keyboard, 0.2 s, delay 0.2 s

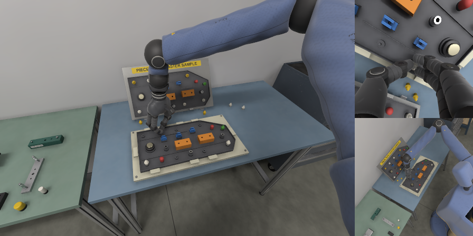R -86 546 510, -6 100 -5, -71 -8 -70, 0, tips 0 -12 177, 15 7 177, -15 12 178. Head -2 43. Camera 595, 0 68 73, 100 0 0

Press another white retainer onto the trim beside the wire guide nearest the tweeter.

> f2
